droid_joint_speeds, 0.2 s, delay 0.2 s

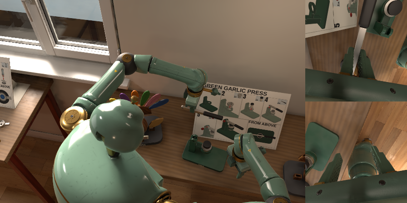R joints 105 46 -114 106 -113 86 -125, 452 -228 178, 1 0 -100, -37 -93 0, 60. L joints 105 18 -105 79 131 -96 24, 524 81 238, 1 0 -100, -90 -44 0, 11. Torso joints 401. Base. Camera -146 -422 1350, 40 47 -79, 73 -68 -3

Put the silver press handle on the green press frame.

[0.00, 0.00, 0.00, 0.00, 0.00, 0.00, 0.00, 0.45, -0.19, -0.51, -0.03, -0.22, -0.17, 0.16, 0.24, 1.00, 0.000, 0.000, 0.000, 0.00]
